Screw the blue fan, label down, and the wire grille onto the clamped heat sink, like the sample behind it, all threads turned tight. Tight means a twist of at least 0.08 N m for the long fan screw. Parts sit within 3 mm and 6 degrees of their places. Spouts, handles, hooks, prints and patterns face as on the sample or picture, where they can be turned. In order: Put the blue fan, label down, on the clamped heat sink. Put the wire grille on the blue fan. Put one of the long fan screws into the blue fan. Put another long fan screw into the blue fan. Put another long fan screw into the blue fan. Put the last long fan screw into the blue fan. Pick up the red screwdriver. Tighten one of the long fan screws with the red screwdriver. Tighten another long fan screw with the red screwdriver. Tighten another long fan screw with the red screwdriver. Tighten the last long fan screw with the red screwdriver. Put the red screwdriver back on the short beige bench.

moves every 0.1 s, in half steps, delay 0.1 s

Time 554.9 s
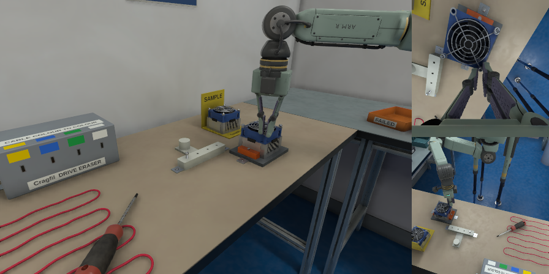C524 R541557397500600500590500455009e628502375

R497502503500536500500
R499498501500524500500
R500496503
hold
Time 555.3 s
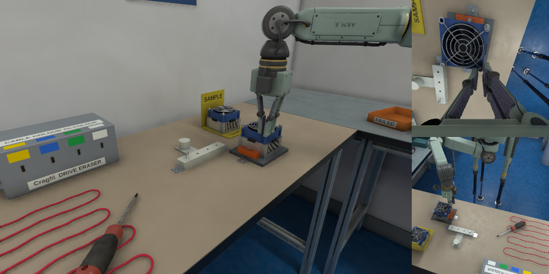C524 R540557397500600500579500438009e628500374

hold
hold
R500500500
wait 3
R500500500500500500510
R500500500500500500509
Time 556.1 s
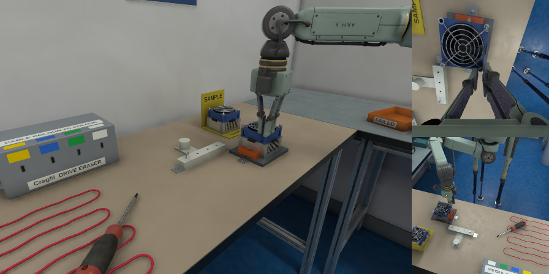C524 R540557397500600500578500438009e628500374

hold
hold
hold
hold
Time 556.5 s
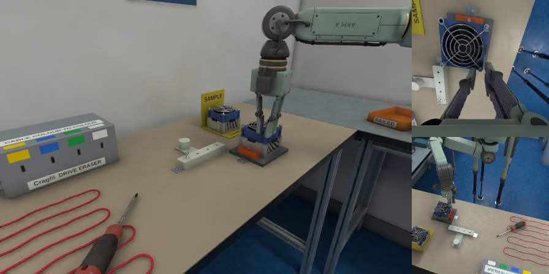C524 R540557397500600500578500438018e628500374

R499488501
R494476500501496499500
R477472498501480499500
R457478496500462500500
R430490495500438500500
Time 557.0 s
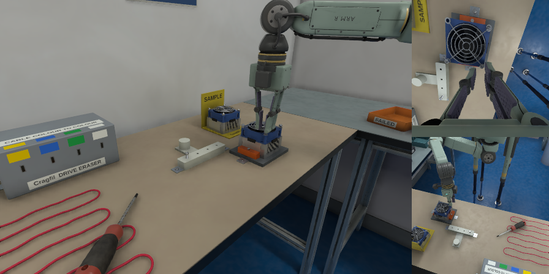C524 R538553397500600501582500443018e626498374

R409500492500420500500
R398506490500410500500
R392508490500406500500
R394508491500406500500
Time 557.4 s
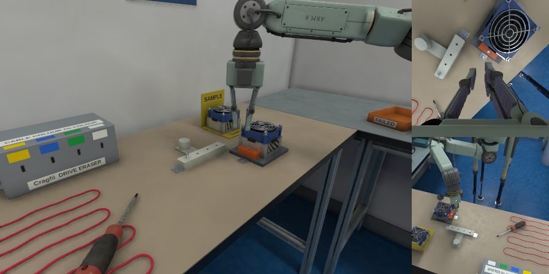C524 R519552395500600500600500499018e604502382

R396508491501408501500
R399516491501416501500
R409526492501430501500
R429542494501454501500
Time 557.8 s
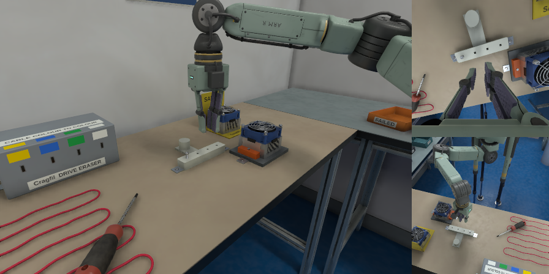C524 R500554394500600500585500552018e589506384

R452556496500476503500
R473556500
R487552499
R494534500
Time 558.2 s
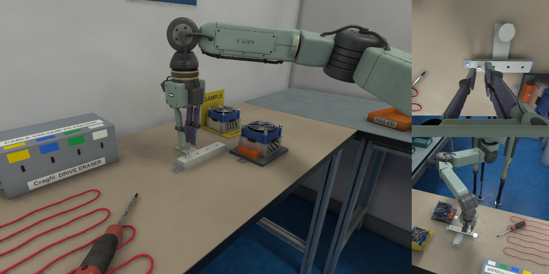C524 R488566393500600500571500570018e578513385

R499522499
hold
hold
hold
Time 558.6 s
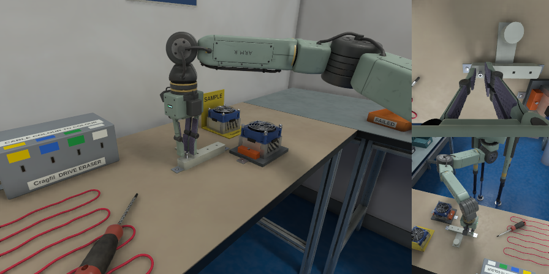C524 R488570392499600500571501570018e578514385

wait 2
R501500501500500500489
hold
R500500500
hold
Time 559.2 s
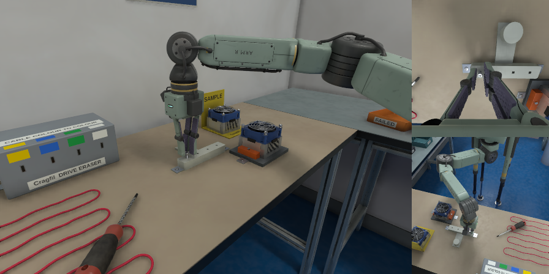C524 R488570392499600500571501570011e579514385

hold
hold
R500500500500500500497
hold
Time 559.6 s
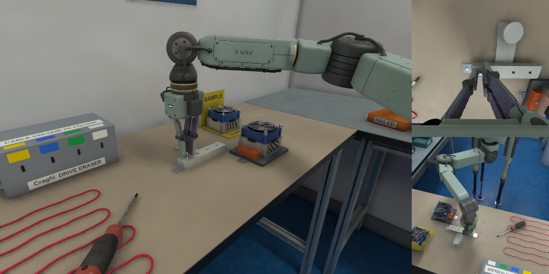C524 R488570392499600500571501570009e578514385

hold
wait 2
R500484500
R501466501
R504442504
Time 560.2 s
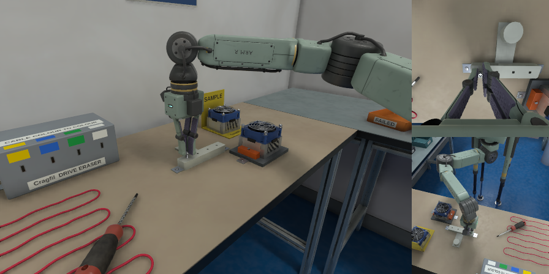C524 R488568392499600500571501570009e578513385

R510426507501502499500e501470493
R520410513501504499500
R533412520499506499500
R554432533499506499500
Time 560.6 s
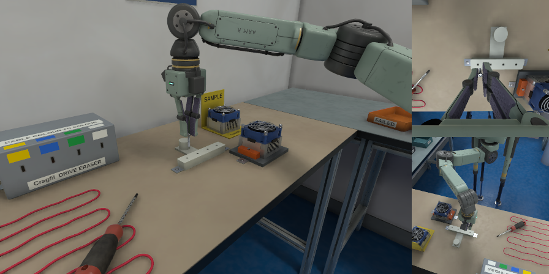C524 R490554394500600501572500569009e579508383

R572458545500506500500
R588482558500506500500
R597492563500506500500
R599498564
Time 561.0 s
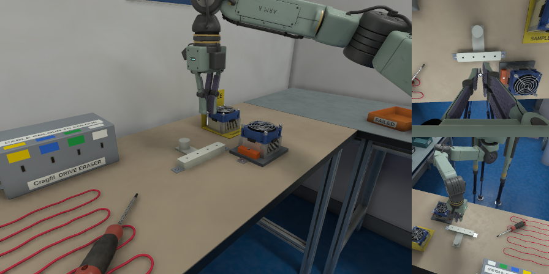C524 R506544404500600500576500565009e594503383

R599500564499504499500
R597500563499506499500
R596500562
R588504558501504499500
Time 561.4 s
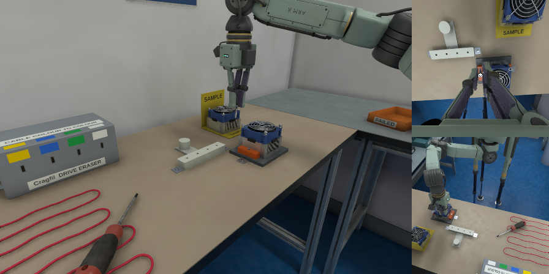C524 R524544416500600499577501563009e605504382

R574510547501504499500
R549514532
R528514517
R510510507
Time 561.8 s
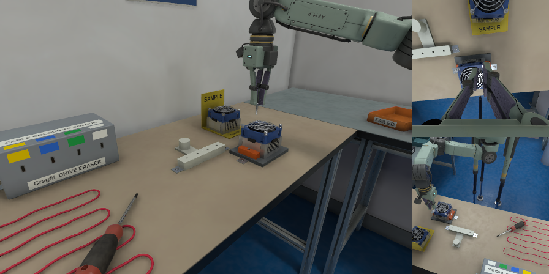C524 R539545426500600500579500561009e615506381

hold
hold
hold
R500502500
R500508500
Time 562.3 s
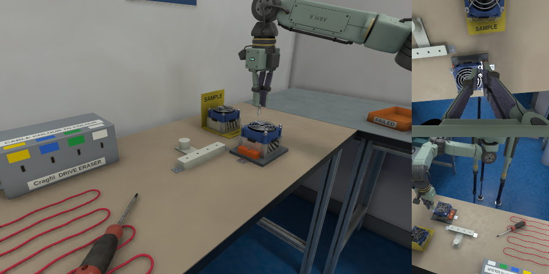C524 R541547427500600500579500561009e616506381

R500512497
R500512497
R500510500
R499510501
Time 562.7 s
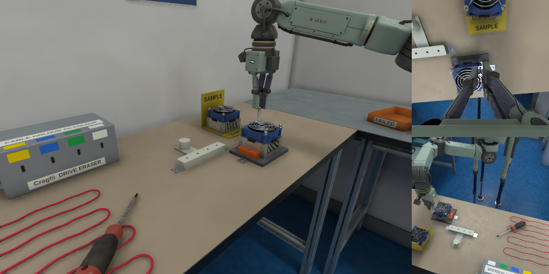C524 R541548426500600500579500561009e616507381

R500512500
R500512500
R500510500
R500508500
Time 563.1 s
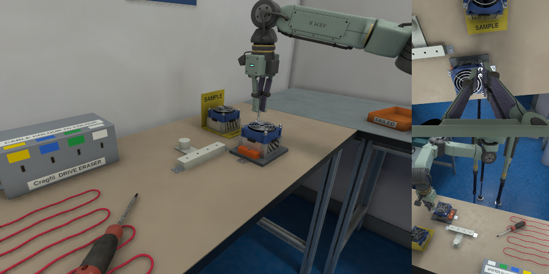C524 R541551426500600500579500561009e616508381

hold
hold
R500500500
R499508499
R499516499
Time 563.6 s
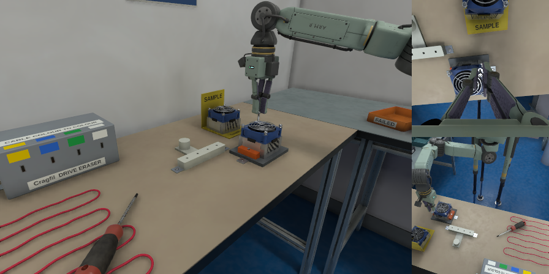C524 R541552426500600500579500561009e617509381

R500520500
R499520501
R499518501
R500514500500504500500
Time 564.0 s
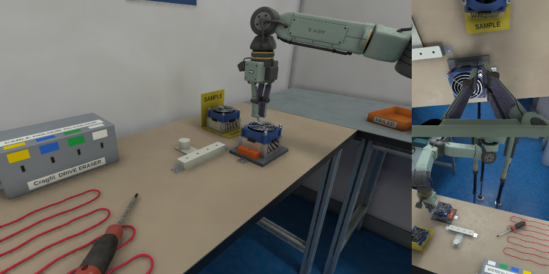C524 R541555426500600500579500561009e617510381

R503508500500516500500e504510501
R501502501500530503500
R501502501500538503500
R501500501501536501500
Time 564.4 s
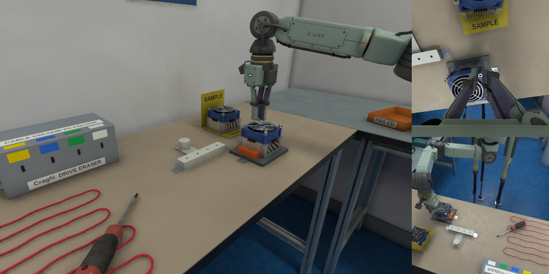C524 R541557427500600500585500553009e617512382

R500498500500524500500
R500496500
hold
hold
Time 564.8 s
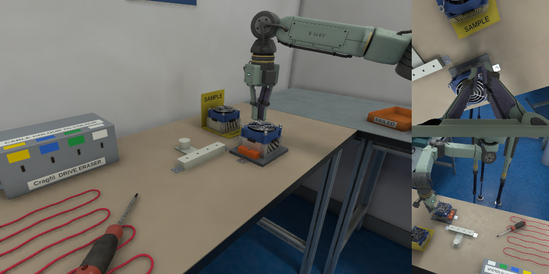C524 R541557427500600500593500537009e618511381

hold
R500500500
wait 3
R500500500500500500509
hold
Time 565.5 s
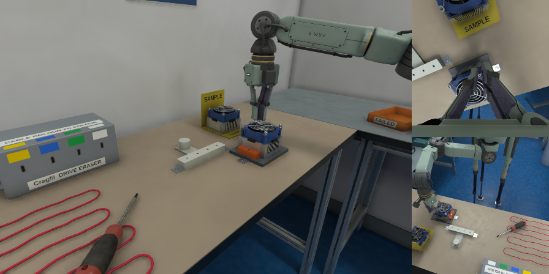C524 R541557427500600500593500537009e618511381

hold
hold
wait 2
R500494500
R500478500
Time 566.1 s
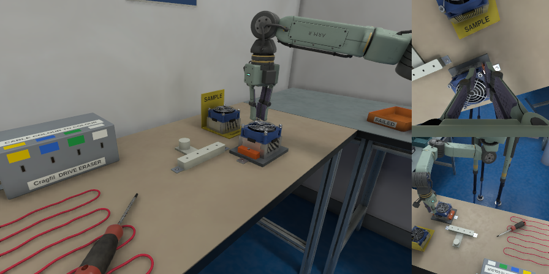C524 R541557427500600500593500537018e618511381

R500470500
R500480500
hold
hold
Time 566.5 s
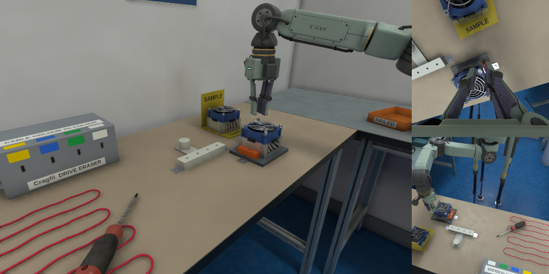C524 R541553427500600500593500537018e617509381

R488492486500502500540
R478484471503504500540
R461478448506506500540
R449478431508508500540
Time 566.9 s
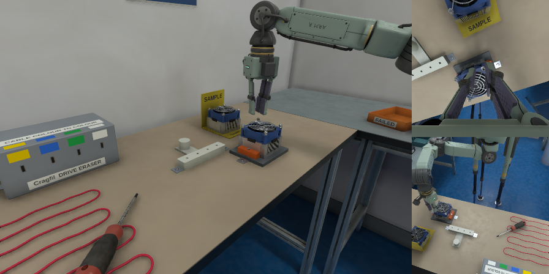C524 R538551423500600501594499535026e616507381

R439484416508510500540
R436490413511510500537
R436496413514510499500
R433498410518510501500
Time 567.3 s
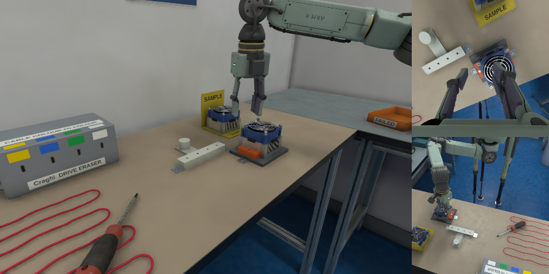C524 R527548408501600508596497529056e613503380

R436500413521512501500
R434498409521512501500e438466497
R433500408521512501500e426472497
R435500412523510502500e415494503
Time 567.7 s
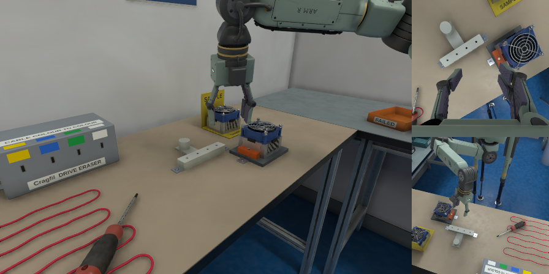C524 R514548389502597522598493521075e603495379

R435502412523510502500e405494499
R435504412521510501500e398484490
R435506412520510502500
R434508409519510504500
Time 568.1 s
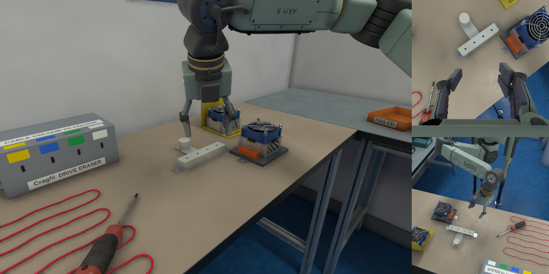C524 R501548371503593538599491512075e584492379

R436514413514510505500
R435516412512510505500
R434520409507510504500
R434520409504508504500
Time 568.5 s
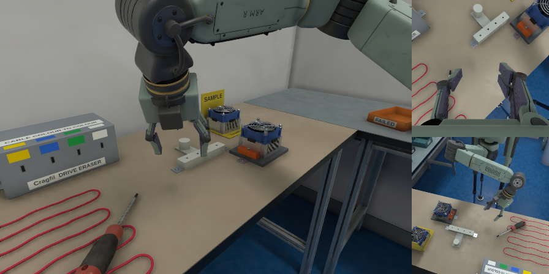C524 R487551353504588548600493504075e561488371

R436520413503508506500
R437518412502510507500
R436516410500510506500e413524444
R440514417500508506500
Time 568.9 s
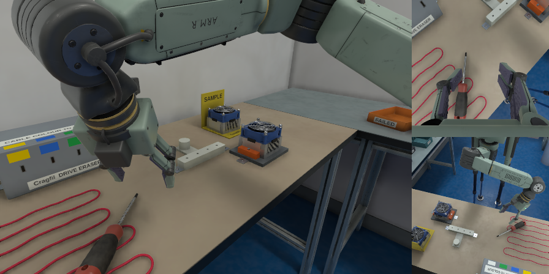C524 R474555334505586550600496497075e540490360

R448510430500506506500
R461506448500504506500
R481502471
hold
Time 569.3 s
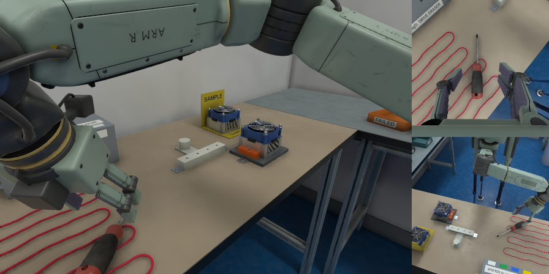C524 R463557319505586550600500491075e527494349

hold
hold
hold
R497514494500500500477
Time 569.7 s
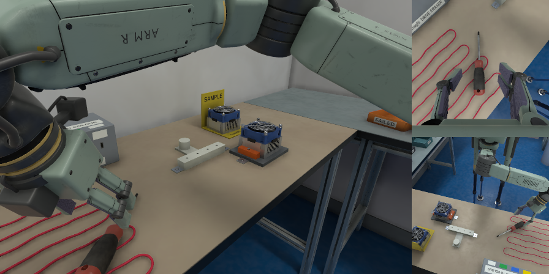C524 R463557318504586550600500491075e526494348

R497528489
R494544483500498500500
R494552480
R495552485500498500500
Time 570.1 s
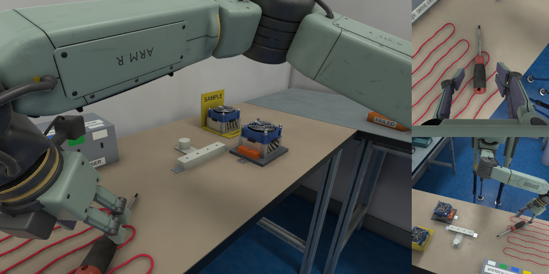C524 R461565315504586550600500492056e523498346

R497546489499498499500
R498538493
R500532497
R500526500
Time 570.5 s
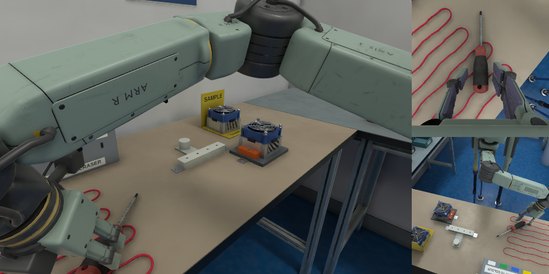C524 R461572313504587550600500493052e521502346

R500518500
R500510500
hold
hold
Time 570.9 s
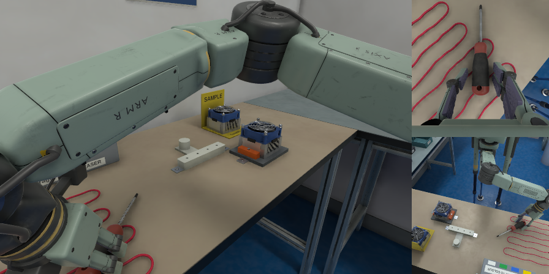C524 R461576313504587550600500493052e521504346

hold
R500500500500500500476
hold
hold
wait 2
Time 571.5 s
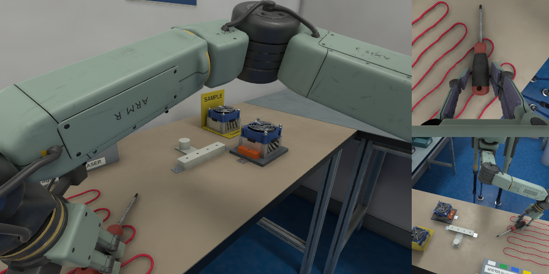C524 R461576313504587550600500493037e521504346

hold
hold
hold
R500500500500500500490
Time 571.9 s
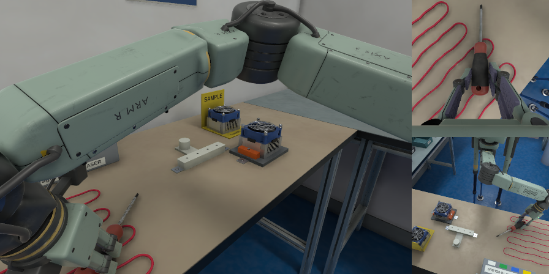C524 R461576313504587550600500493035e521504346

hold
hold
hold
hold
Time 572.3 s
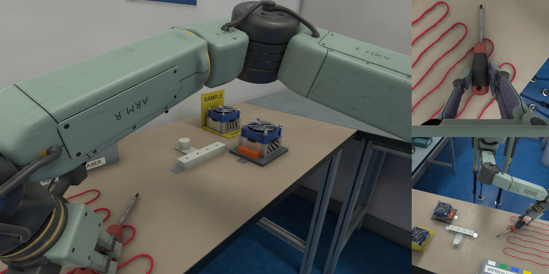C524 R461576313504587550600500493034e521504346

R501480501
R504456501499498501500
R516430507494492497500
R532420513490486493500
R552418526485478489500
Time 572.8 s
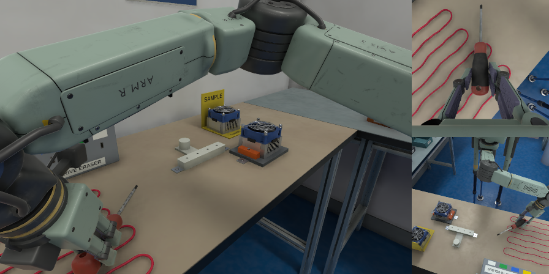C524 R462568314503588548600499495034e524500348

R571430538481472488500
R584446551481470488500e598486580
R589458560481470488500e608498581
R590468565481472488500
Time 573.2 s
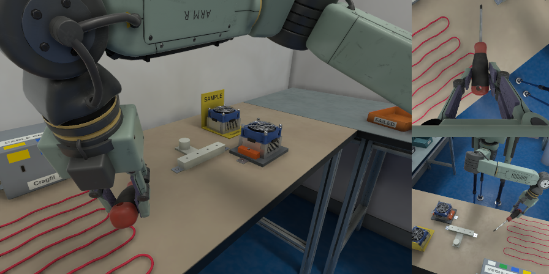C524 R478552323501593536598493517034e546493365

R592470566480472489500
R590470570481472491500
R589472575480472492500
R585474576481472494500
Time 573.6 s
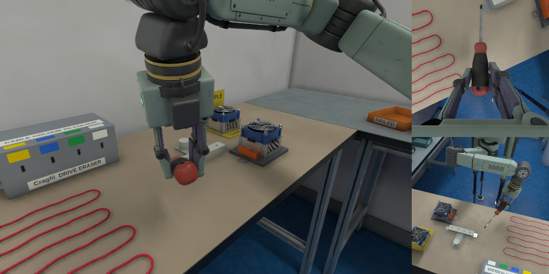C524 R496546337500597523592491538034e571496378

R586476578483470495500e630522528
R585480579483470495500e629518517
R579486576481470496500e622508501
R565504566483474498500e596520499
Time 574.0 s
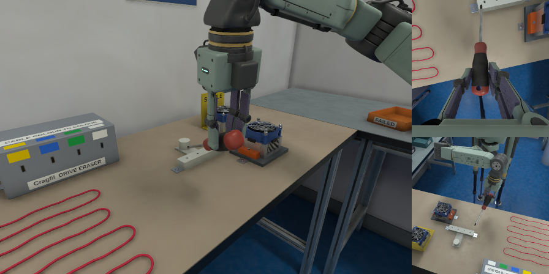C524 R512542351499599511583494555034e592500382

R553520558486476498500e581518496
R534534537490482499500e552510494
R515536519e530504495
R504522507500496500500
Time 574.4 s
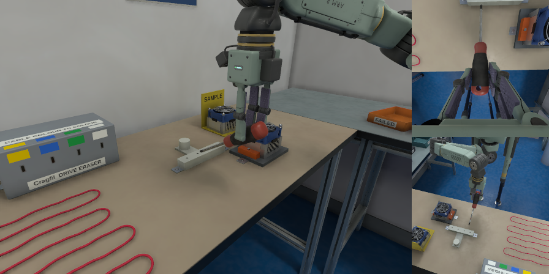C524 R523546363500600500572500569034e610504381

hold
R500500500500500500500
hold
hold
R499508501
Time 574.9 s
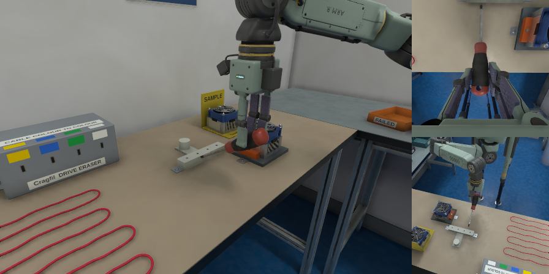C524 R523548363500600500571500570034e610504381

R496516504
R492524509
R490524510
R489514512
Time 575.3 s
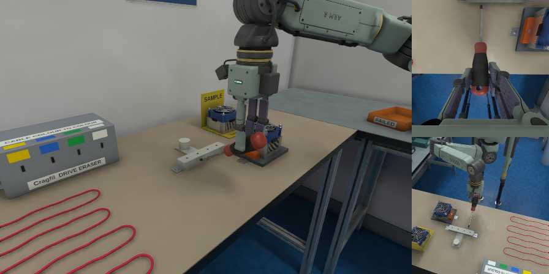C524 R522552364500600500571500570034e609506382

R489500512
R486484515
R484470518
R474460525
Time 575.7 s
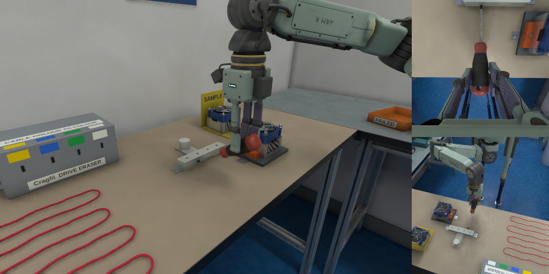C524 R520552366501600499571500570034e607506382

R467454532
R464454535
R463458537
R462462538
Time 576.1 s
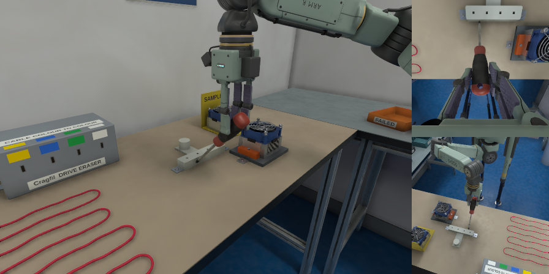C524 R514542373501600499572500570034e600501382

R460466540
R461472542
R459476544
R458480543
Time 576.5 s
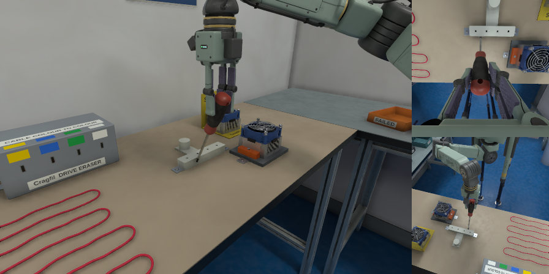C524 R506536381501600498571501570034e591498381

R460484540
R464490535
R473494529506500505500
R478496523
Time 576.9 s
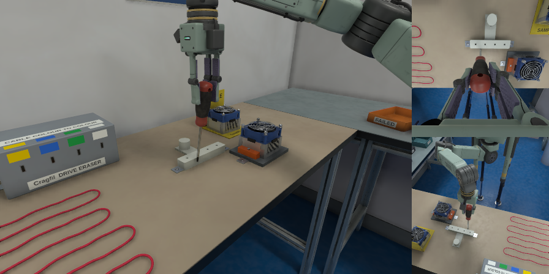C524 R498533389502600499571500570034e583498381

R484496515
hold
R497498503
hold
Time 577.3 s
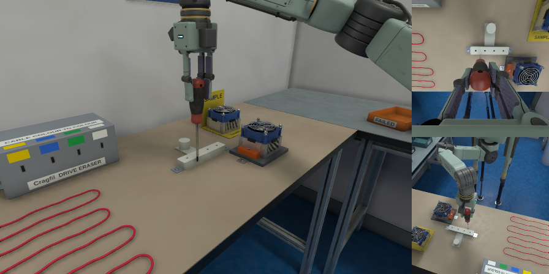C524 R496532391501600500571500570033e581497380

R499500501503500503504
R500498500503500503490
R504496496
R508490491501496501500
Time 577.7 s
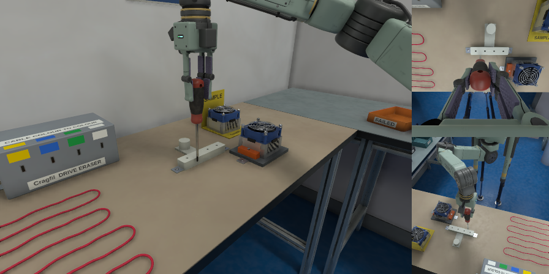C524 R496532391500600500571500570033e581497380

R510472490500476500500
R511452491499448499500
R508430497499414499500
R509420503500390500500
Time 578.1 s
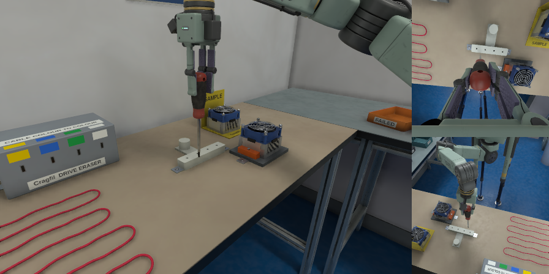C524 R498525389499600500552500585033e582495379

R522422515500380500500
R539434528501378499500e511468488
R558454546501380499500e539464487
R574468555501378499500e555468488
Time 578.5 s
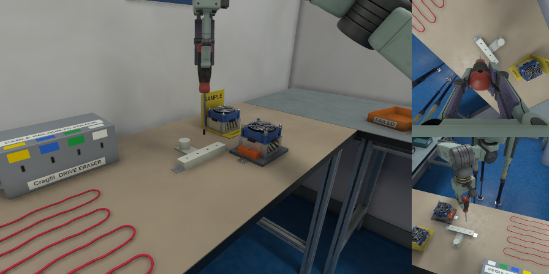C524 R502512392500600500482500598033e581492378

R584486562500380500500e561484496
R586494563500380500500e562494498
R577502558501378499500e554504501
R564510549501374499500e543508501
